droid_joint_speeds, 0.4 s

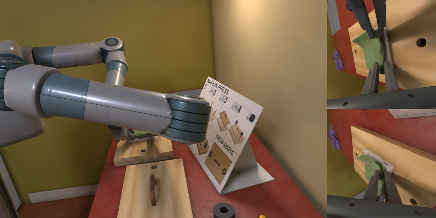R joints 71 47 -96 113 -87 33 -103, 528 -47 74, 4 74 -68, -37 -62 -69, 15. L joints 89 -13 -121 111 75 -106 94, 450 -1 74, 46 53 -71, -37 -62 -69, 15. Torso joints 751. Base. Camera 77 -953 565, 47 81 -36, 83 -54 -14

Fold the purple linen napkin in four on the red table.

[-0.01, 0.05, 0.00, 0.04, 0.00, 0.00, -0.02, 0.89, -0.01, -0.03, 0.03, 0.00, 0.02, -0.01, 0.00, 0.89, 0.000, 0.000, 0.000, 0.000]
